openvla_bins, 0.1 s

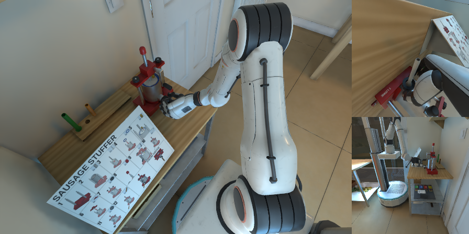R -49 -84 970, -60 -42 68, -59 81 -3, 30, tips 21 32 176, 22 104 178, 9 63 89, -15 61 79, -31 59 72. Base. Camera 1614, -5 -51 -86

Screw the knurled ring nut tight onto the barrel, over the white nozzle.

128 127 128 136 134 124 57 128 128 128 128 128 128 128 128 128 128 128 128 128 128 128 128 128 128
